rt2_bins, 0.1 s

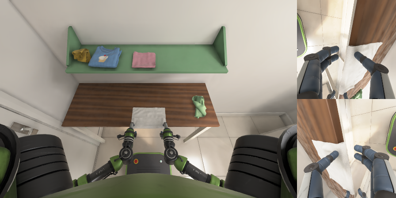R 338 -111 804, 58 6 -81, -81 6 -58, 37, tips 0 -28 145, 12 27 146, -12 26 147. L 338 110 802, 58 -6 -81, 81 6 58, 37, tips 0 28 146, 12 -26 146, -12 -27 146. Base. Camera 99 0 1616, 52 0 -85, 0 -100 0

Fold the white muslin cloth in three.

0 128 128 127 128 118 128 180 128 128 128 128 128 128 128 128 128 128 128 127 129 118 128 180 128 128 128 128 128 128 128 128 128 128 128 128
